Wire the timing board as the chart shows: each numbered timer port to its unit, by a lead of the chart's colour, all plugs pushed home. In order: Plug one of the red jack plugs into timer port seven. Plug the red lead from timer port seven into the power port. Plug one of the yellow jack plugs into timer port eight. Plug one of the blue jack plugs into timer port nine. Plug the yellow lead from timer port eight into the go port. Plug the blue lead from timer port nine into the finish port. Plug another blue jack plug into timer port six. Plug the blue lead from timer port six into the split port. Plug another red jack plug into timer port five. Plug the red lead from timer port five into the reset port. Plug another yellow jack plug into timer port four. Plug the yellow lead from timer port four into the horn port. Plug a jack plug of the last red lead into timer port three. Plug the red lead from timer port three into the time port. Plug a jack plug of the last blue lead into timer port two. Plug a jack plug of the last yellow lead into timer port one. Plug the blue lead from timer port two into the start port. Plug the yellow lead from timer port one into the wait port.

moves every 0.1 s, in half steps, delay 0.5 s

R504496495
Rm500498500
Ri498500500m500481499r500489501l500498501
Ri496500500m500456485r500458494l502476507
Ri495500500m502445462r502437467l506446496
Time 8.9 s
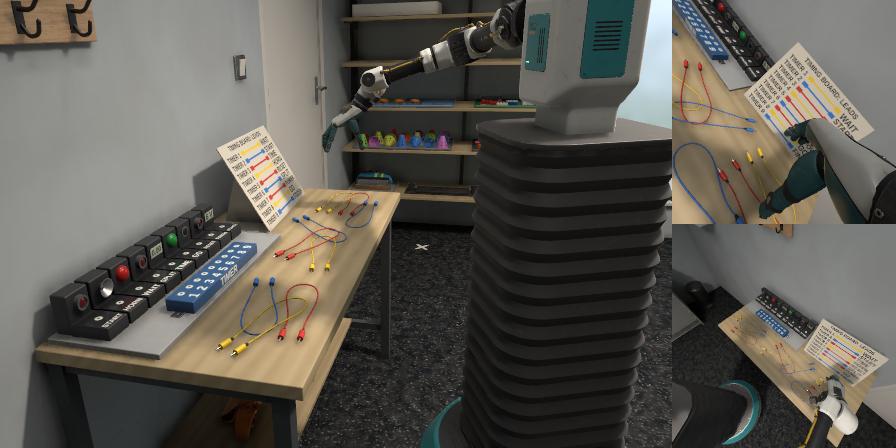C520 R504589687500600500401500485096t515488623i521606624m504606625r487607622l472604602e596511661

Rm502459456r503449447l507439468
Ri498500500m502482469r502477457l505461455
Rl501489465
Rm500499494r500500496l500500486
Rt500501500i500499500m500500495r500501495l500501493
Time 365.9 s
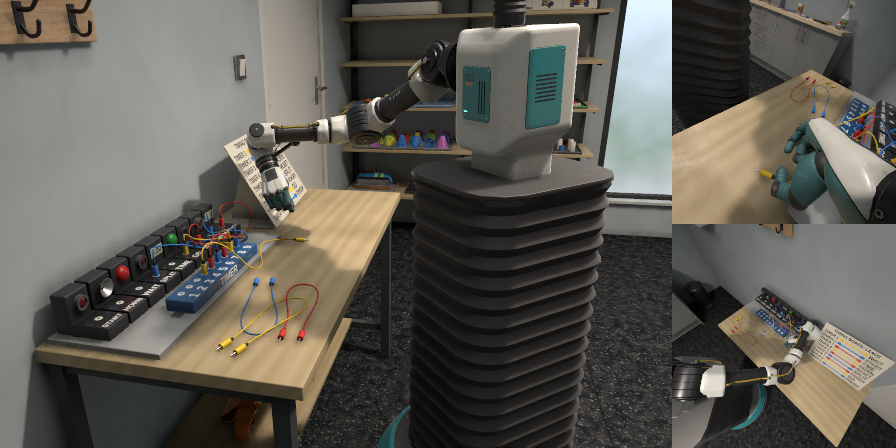C520 R465623618537593503510500400011t517529607i518566608m506543574r490540566l478539560e518563627

R503500498
hold
hold
hold
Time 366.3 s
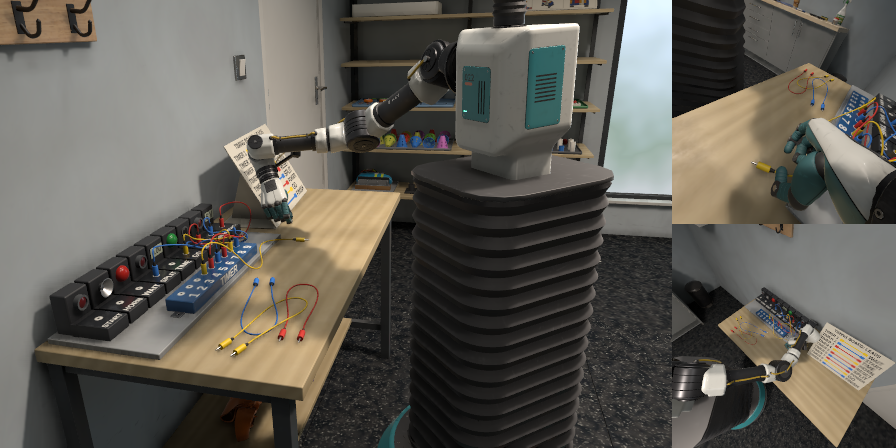C520 R463630618534594502506500400011t517529607i518566608m506543574r490540566l478539560e517565624

B499499501
R506494498500502500500 B498497504
R509496498 B496495506
R509496498500504500500 B495494508
R510496497500506500500 B493492511
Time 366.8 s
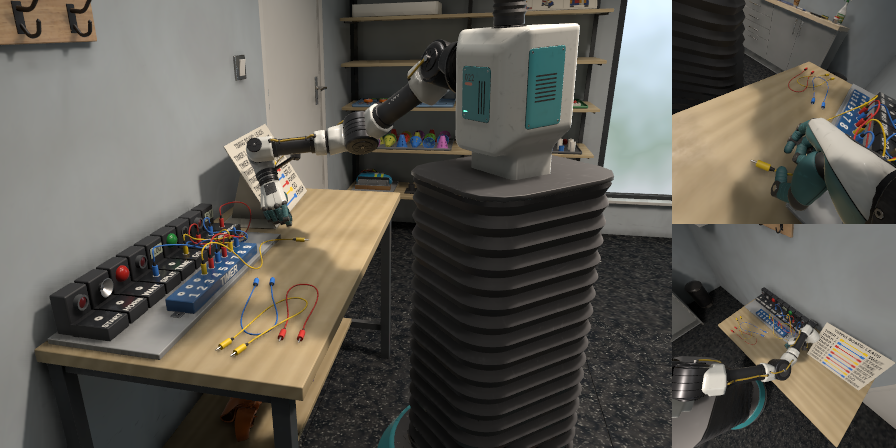C520 R463631618534594502506500400011t517529607i518566608m506543574r490540566l478539560e516565623

R512496499501506502500 B492491513
R513496497 B491489514
R513494497498506501500 B491488514
R512496496500508500500 B490488515
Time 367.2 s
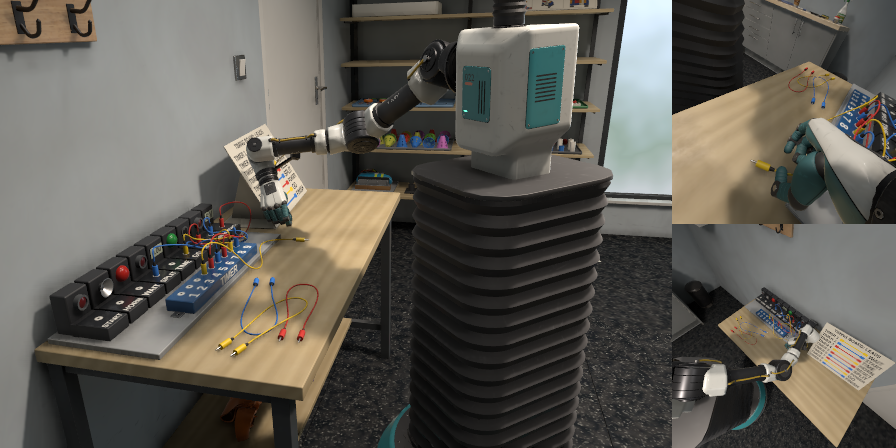C520 R463631618534594502506500400011t517529607i518566608m506543574r490540566l478539560e517565625

R512496496500508500500 B490488516
R514496495500506500500 B491489516
R512496496500504500500 B491489515
R509496495500506500500 B491490513
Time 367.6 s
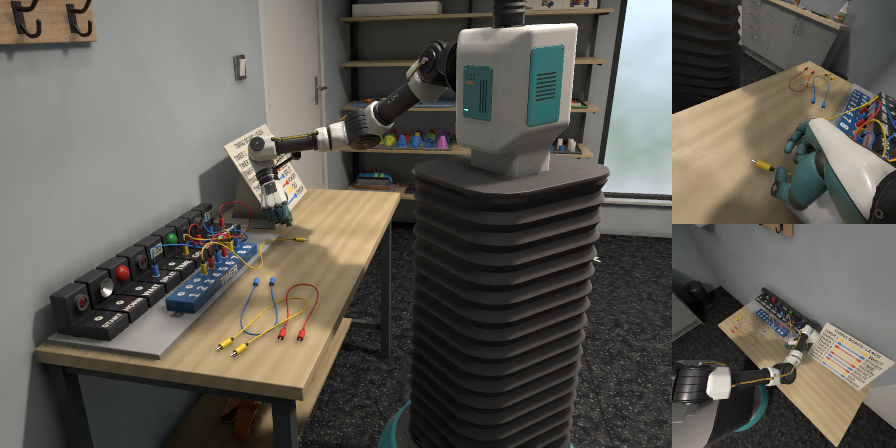C520 R463631618533594502507500400011t517529607i518566608m506543574r490540566l478539560e518564633

R509496498 B493491511
R509496498500504500500 B494492510
R508496497 B495494508
R506496498500502500500 B496496506
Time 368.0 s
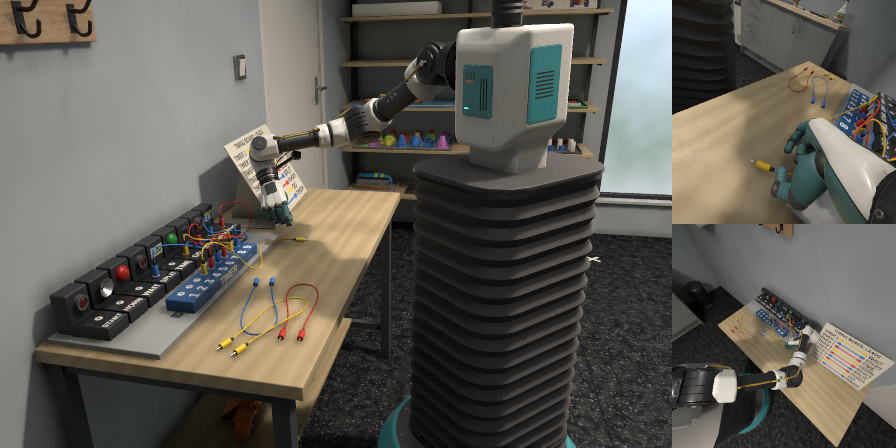C520 R463631617533594502506500400011t517529607i518566608m506543574r490540566l478539560e518563638

hold
hold
hold
hold
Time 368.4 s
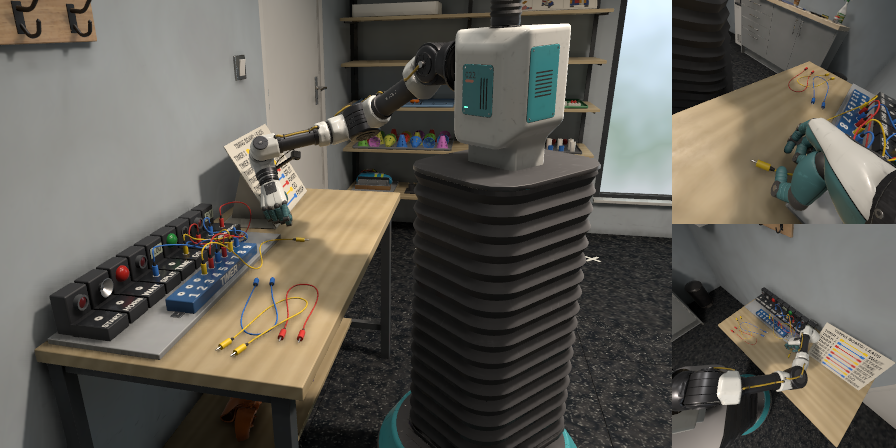C520 R463631618533594502507500400011t517529607i518566608m506543574r490540566l478539560e517561644

hold
hold
R509506498500500497500
R513516497501500494500
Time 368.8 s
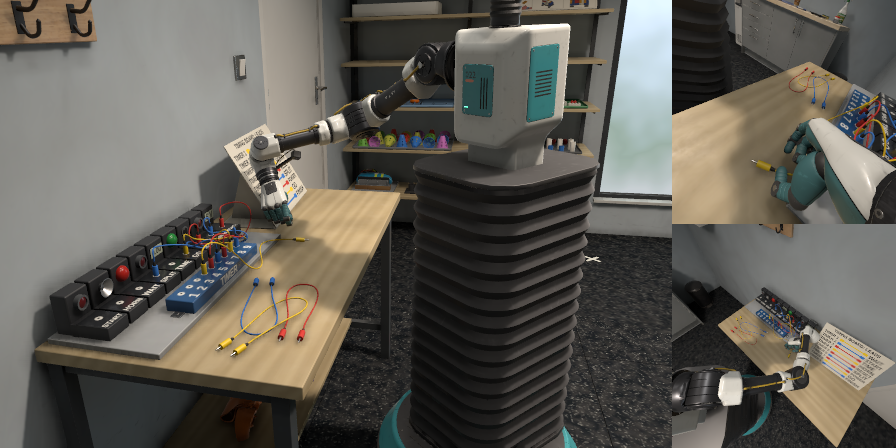C520 R463631618533594502507500400011t517529607i518566608m506543574r490540566l478539560e517560645

R520530497501500492500
R524540499501498489500
R523542497500498490500
R518540497501500494500
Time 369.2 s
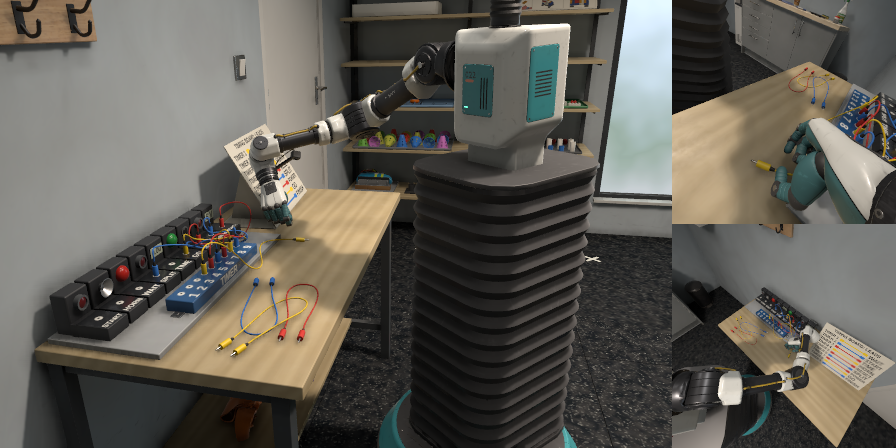C520 R463631618534594502507500400011t517529607i518566608m506543574r490540566l478539560e517560645

R510532500
R504522499502500499500
R502512499
R503504498
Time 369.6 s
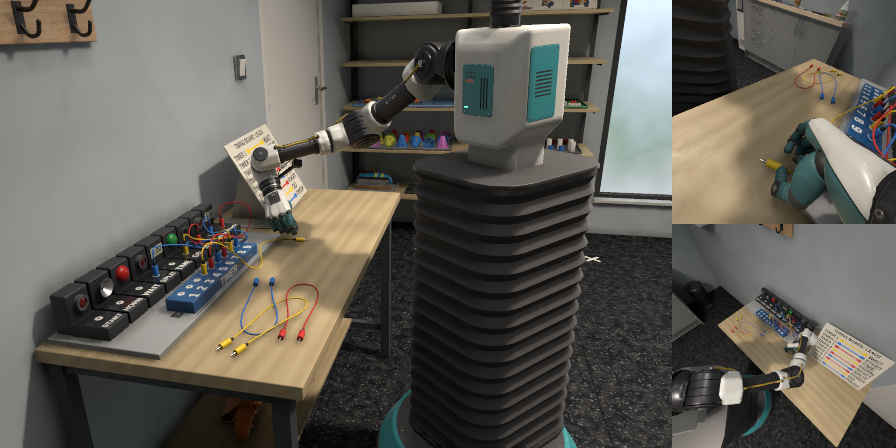C520 R468640617541591502507499400011t517529607i518566608m506543574r490540566l478539560e517568638

R504500499
R504500499
Rt500505500i501495500
hold
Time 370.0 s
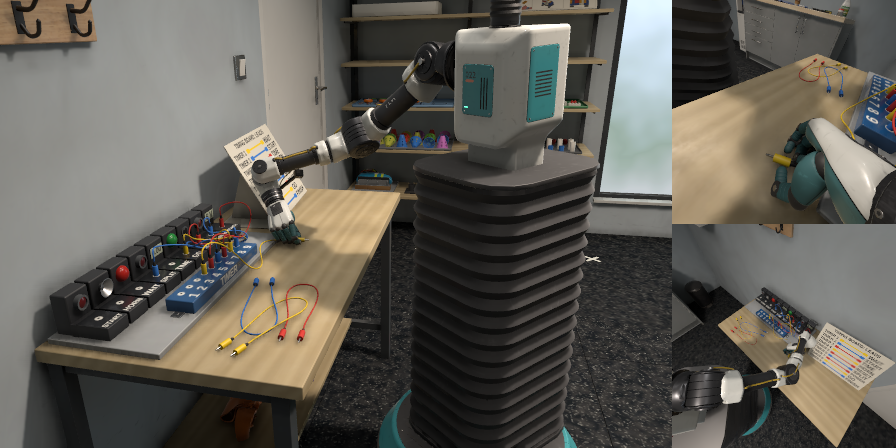C520 R469646617542591503507500400011t518529606i518566608m506543574r490540566l478539560e516571633

Ri500495500
Ri500495500
hold
Rt499502500i500495500
Rt499500500i500499500
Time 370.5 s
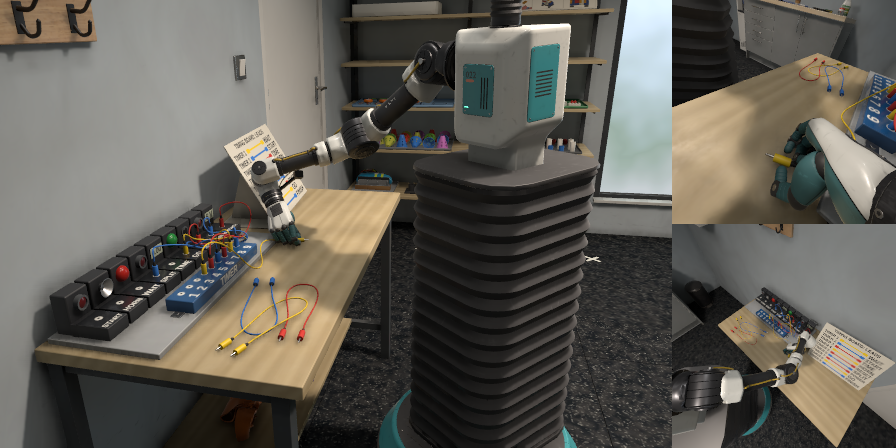C520 R469646617542591503507500400010t518529606i518565608m506543574r490540566l478539560e516571633

Rt500503498i501496498m500500498r500500498l501500498
Rt500507497i501493497m500500497r500500497
Ri501492497m500500497l501500497
Rt500507497i501493497m500500497r500500497
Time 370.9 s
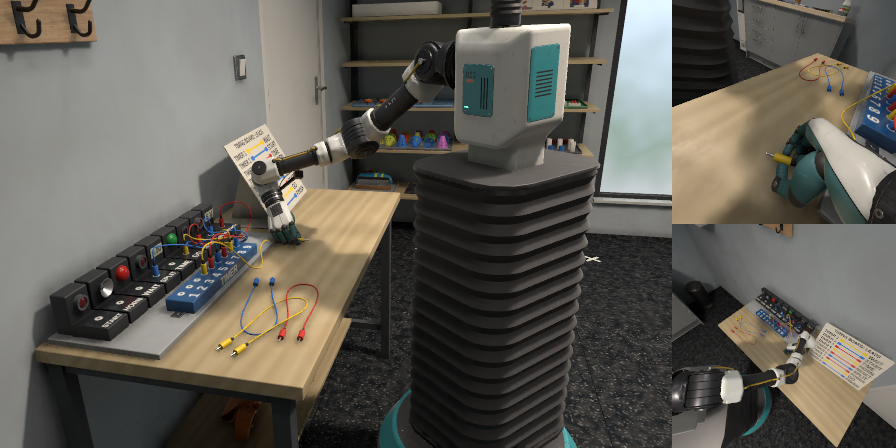C520 R469646617542591503507500400003t518533606i518559608m506543574r490540566l478539560e516571633

Ri501493497m500500497r500500497l501500498
Rt500508497m500500497l501500498
Rm500500497r500500497l500500498
hold
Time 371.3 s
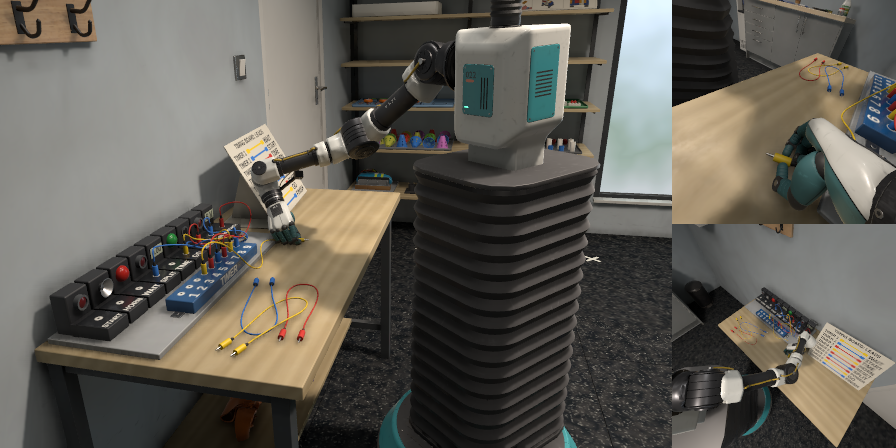C520 R469646617542591503507500400001t518534606i519557607m506543572r490540564l479539558e516571633

Rt501510496i502491496m500500497r500501497l500500498
R504486499t501516492i503486492l500501498
R503470500t502519489i504483489m500501498
R499446498502498503500t502517490i503484490m500501498r499501499l500501499
R495428494506496505500t502512493i503488493m500501498r499501498l500501498
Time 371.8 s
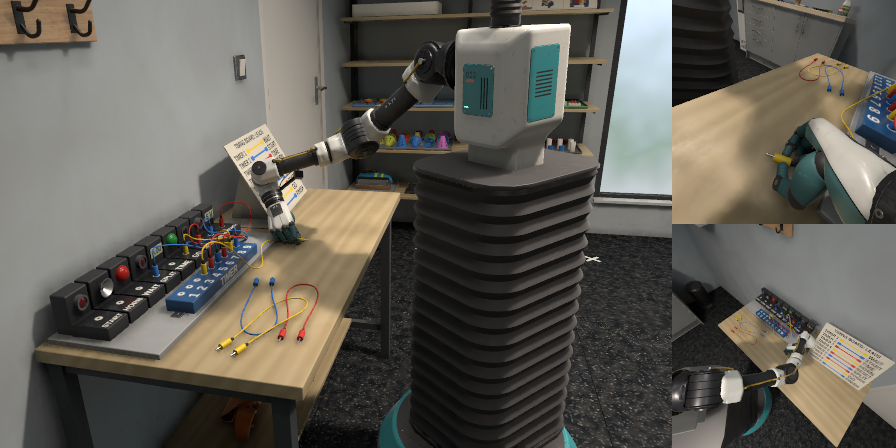C520 R469646617542591503507500400001t518534606i519557607m506544567r490540560l479539555e516571633

R489416486512492509500t501509495i502490495m500501498
R481410479515490513500t501512494i502489494r500501499l500501499
R470420470519492521500t501509496i502491496r500502499
R459434463518494527500
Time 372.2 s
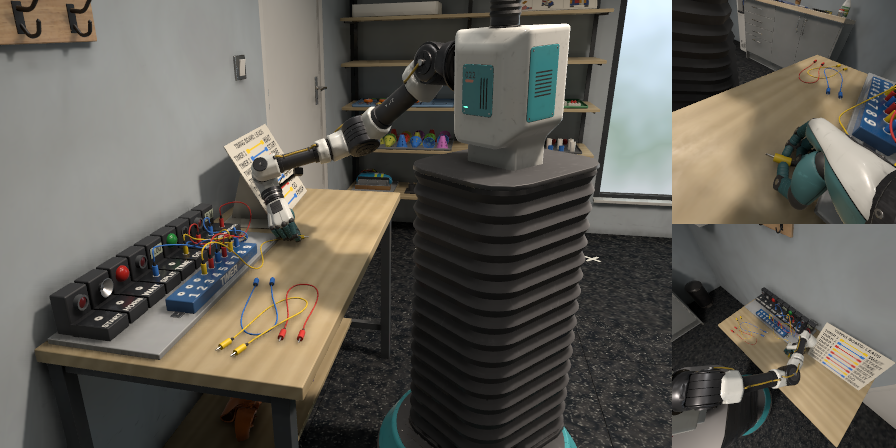C520 R469642617542591504507501400000t518535606i519557607m506544564r490541558l479540552e517570636

R446444459516496531500r500501500
R439456456513498533500i501491495
R435464454509502538500
R435470454505502539500t501510495i501490494
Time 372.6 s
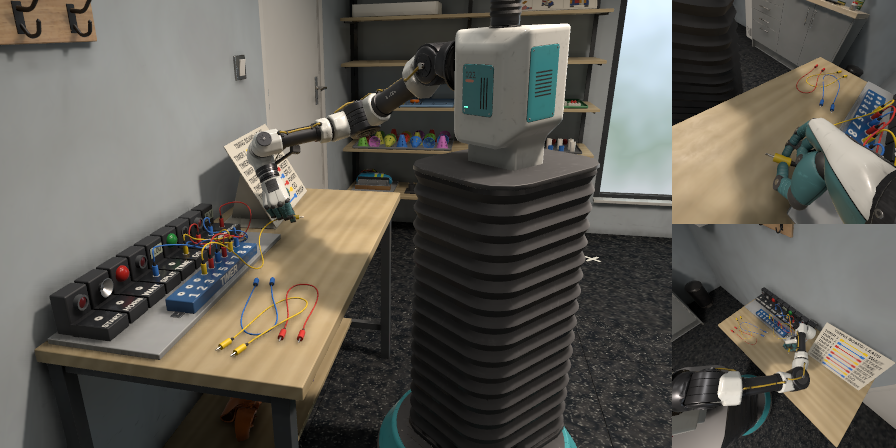C520 R465625615533593515513511402001t518535606i518556608m506545562r490542556l478542551e518559646

R433476456504502538500t501512493i502489493m500500501
R430480455502504539500t502514492i503487492
R433484456499504538500t502516491i503485491
R434486457498504540500t502517490i503484490
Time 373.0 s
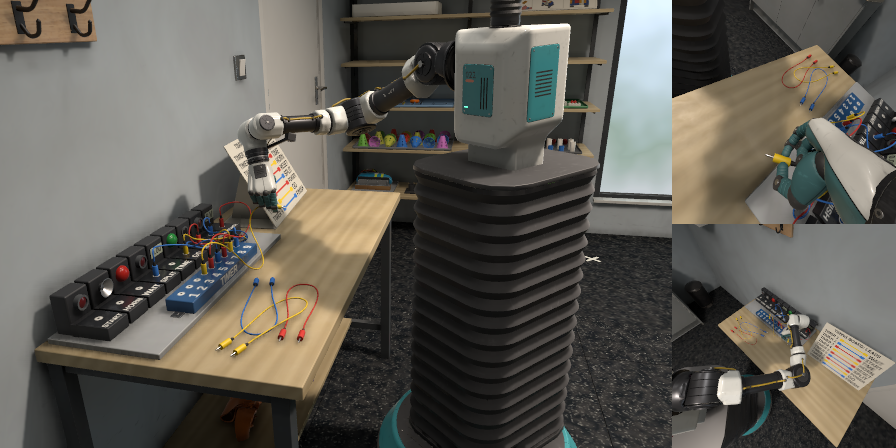C520 R450614605507596527509526404001t518535606i518556608m506545562r490543556l478542551e515558644

R436490459498504540500t503519488i504482488
R438492459498504540500
R440492458496502541500
R441494459496502541500
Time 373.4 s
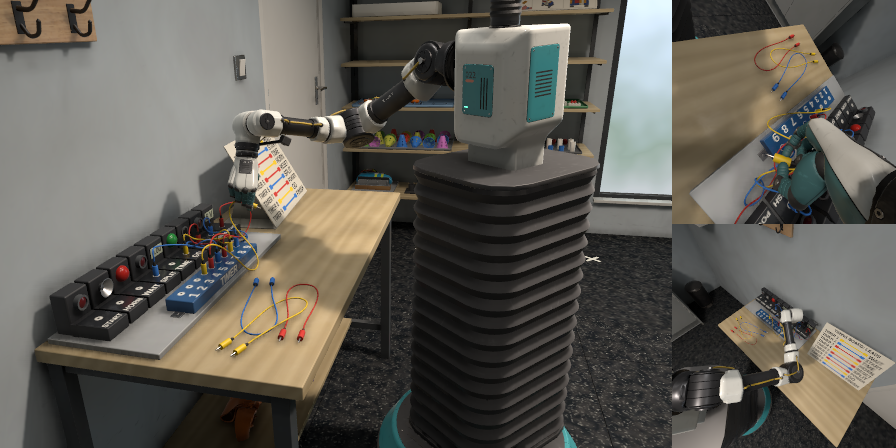C520 R436610597484595528500529404001t518535606i519556608m506545563r490543556l478542551e513564638

R445496461495502539500
R448498462495502539500
R452498461493500540500
R457500460493500540500
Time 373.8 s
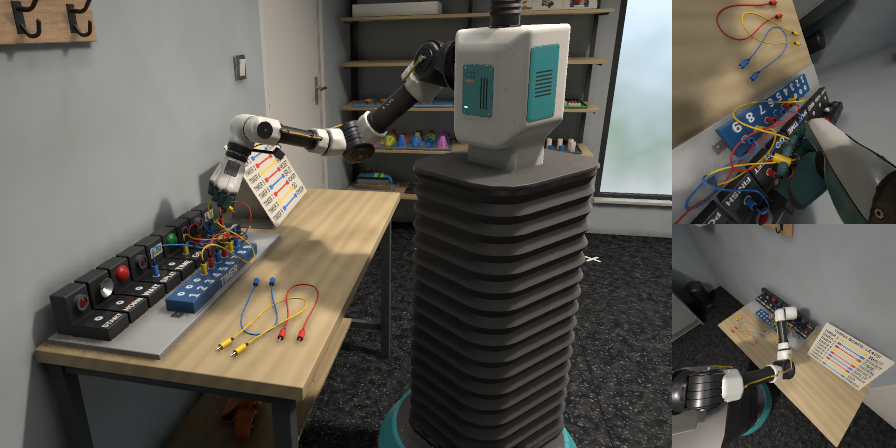C520 R419608587456586527489524404001t518535606i519556608m506545563r490543556l478542551e513574625

R460504460493500540500
R464506462494500538500
R470506468494500535500
R476504473495500529500
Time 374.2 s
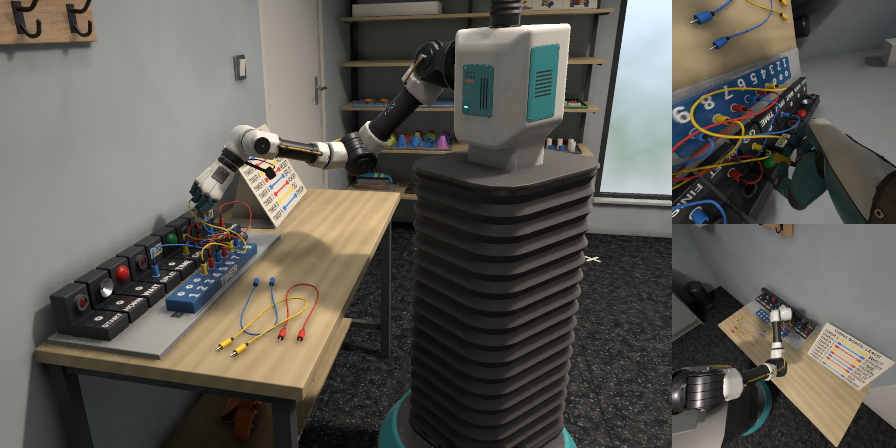C520 R407607579436573524482517403001t518535606i519556608m506545563r490543556l478542551e513579617

R487504480496500521500
R493500488497500515500t502518490i504483489
R498500494t501513493i503487493m500500499r500500499
Rt501509496i502491496l500500499
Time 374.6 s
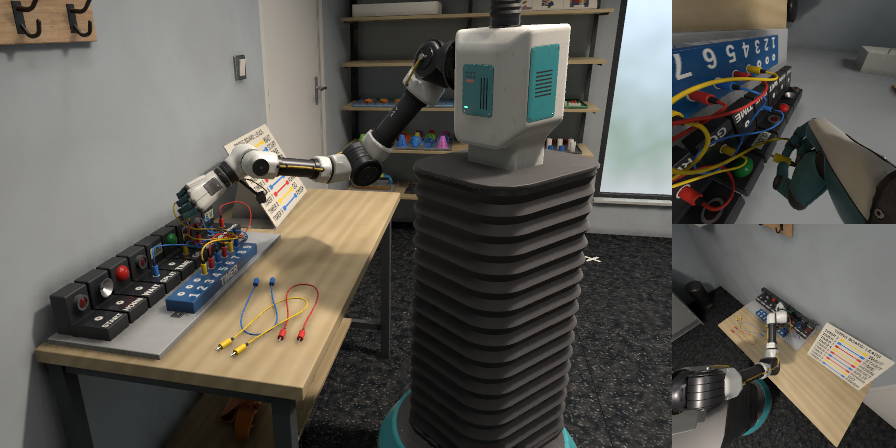C520 R396607570417552521479505402001t518535606i519556608m506545563r490543556l478542551e516585606

Ri502491495
hold
Rt501510495r500500501l501500501
hold
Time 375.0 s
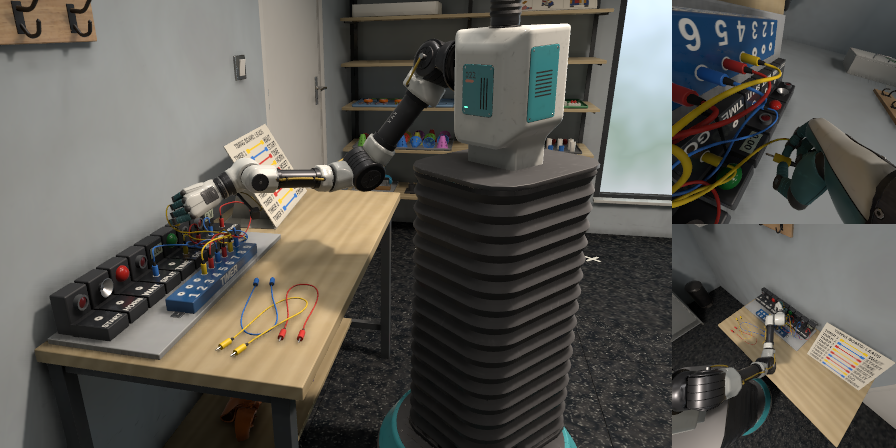C520 R393607567412543520478500402001t518535606i519556608m506545563r490543556l478542551e517586602

B504504499
B510511497
B518519494
B525526492
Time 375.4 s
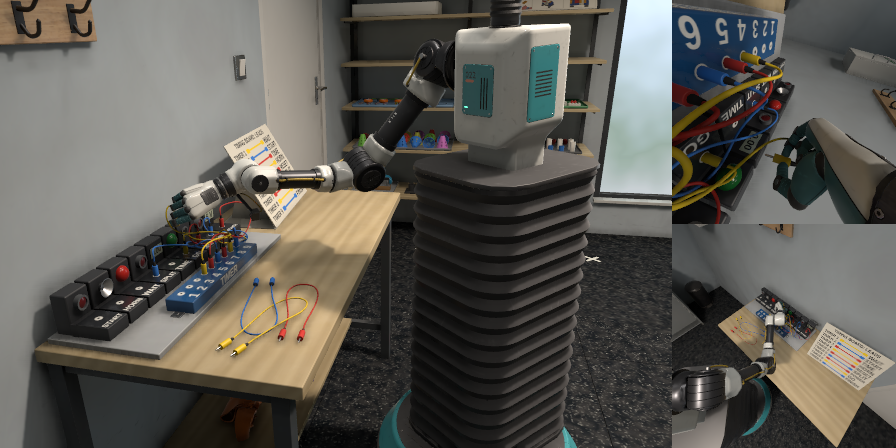C520 R393607567412542520478500402001t518535607i519556608m506545562r490543555l478542550e517586602

B532533490
B537538488
B541542487
B544545486
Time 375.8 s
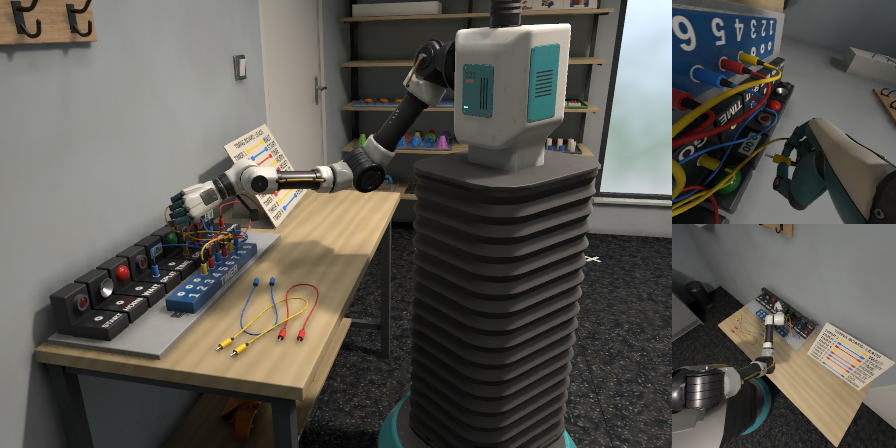C520 R393607564412542520477500403001t518535606i519556608m506545562r490543556l478542551e517586597

B547548485
B548549484
B547548485
B544546486
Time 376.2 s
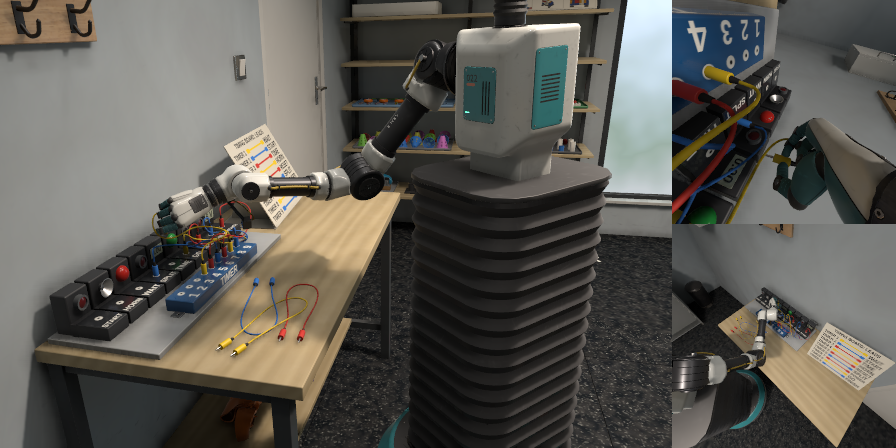C520 R389607548413542523474500403001t518535606i519556608m506545562r490543556l478542551e514586577

B542543486
B537538488
B532533490
B525526492
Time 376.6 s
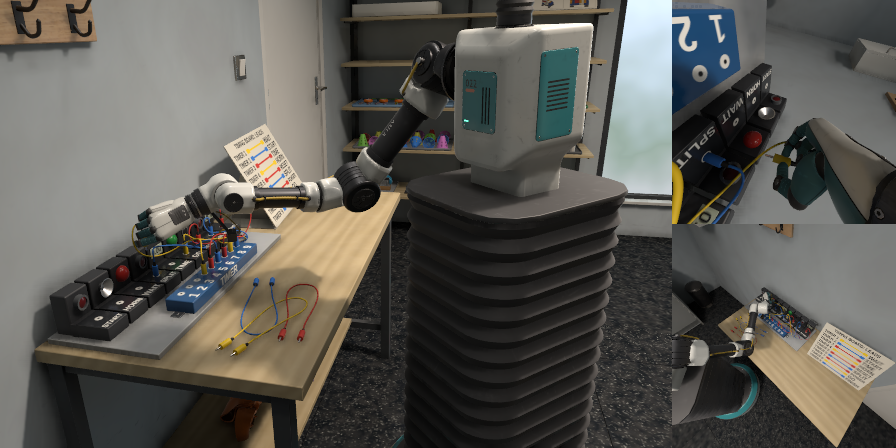C520 R383608529414543527470500405001t518535606i519556608m506545562r490543556l478542551e509586553

B520520493
B512512496
hold
hold
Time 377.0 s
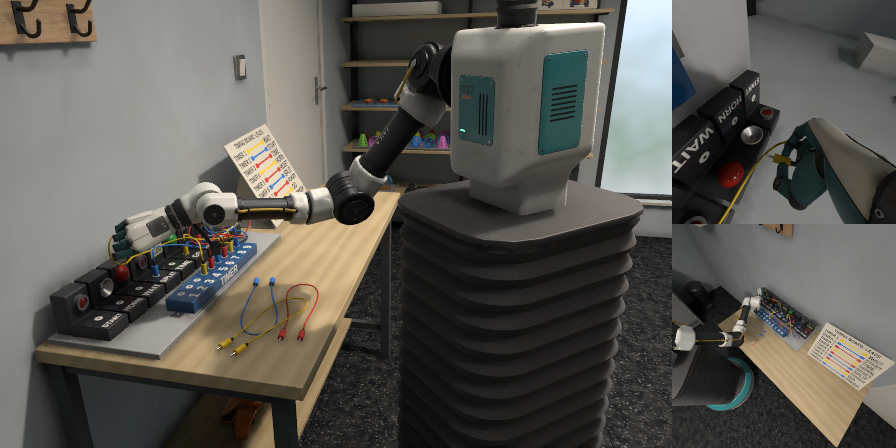C520 R377608513415543531466500406001t518535606i519556608m506545562r490543556l478542551e505586533

B500500500
hold
hold
R501500494
